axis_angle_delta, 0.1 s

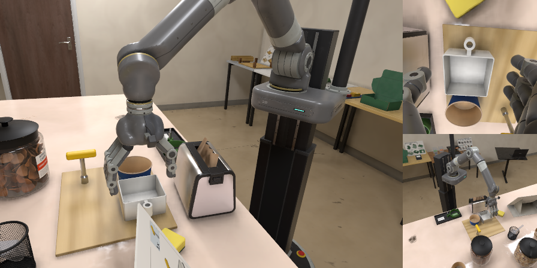R 667 -132 134, 0 1 -100, 86 -50 -1, 129, tips 0 -78 176, 30 75 178, 0 75 178, -30 76 178. Base. Camera 1087 339 527, -75 -53 -40, -59 80 6

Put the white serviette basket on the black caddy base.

position: -0.5 -0.5 -0.8; rotation: -0.82 -0.02 -0.58 0.9; gripper: 13.0; index: 0.0 0.0 0.0; middle: 0.0 0.0 0.0; ring: 0.0 0.0 0.0
base: 0.0 0.0 0.0
